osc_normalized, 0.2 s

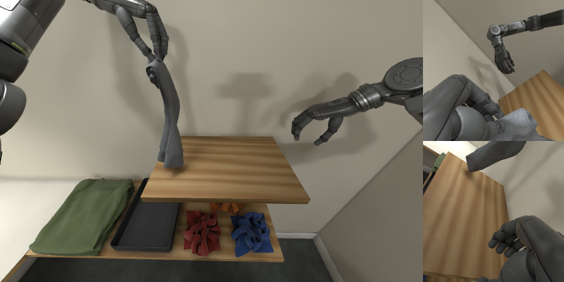R 445 -302 457, 5 12 -99, 34 93 13, 44, tips 15 17 125, 21 77 125, 4 76 126, -12 77 122, -28 79 109. L 480 135 676, 0 -26 -96, 0 96 -26, 0, tips 16 -38 126, 22 -54 127, 3 -53 126, -13 -47 121, -27 -49 109. Base. Head 0 35. Camera 80 -1 707, 81 0 -58, 0 -100 0

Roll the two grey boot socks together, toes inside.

[0.000, 0.000, 0.000, 0.000, 0.000, 0.000, 0.08, 0.000, 0.000, 0.000, 0.000, 0.000, 0.000, 0.000, 0.000, 0.000, 0.000, 0.000, 0.000, 0.000, 0.000, 0.000, 0.000, 0.002, 0.020, -0.005, -0.001, -0.003, 1.00, 0.000, 0.000, 0.000, 0.000, 0.000, 0.000, 0.000, 0.000, 0.000, 0.000, 0.000, 0.000, 0.000, 0.000, 0.000, 0.000, 0.000, 0.000, 0.000, 0.000]
